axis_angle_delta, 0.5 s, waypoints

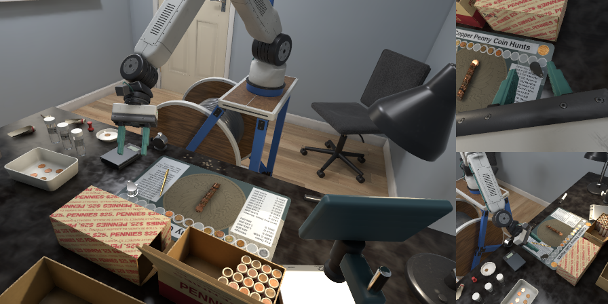R 82 -769 113, 32 -65 -69, -89 -45 0, 48. Camera 514 -1257 538, -27 79 -55, 92 38 10

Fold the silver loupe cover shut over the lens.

done
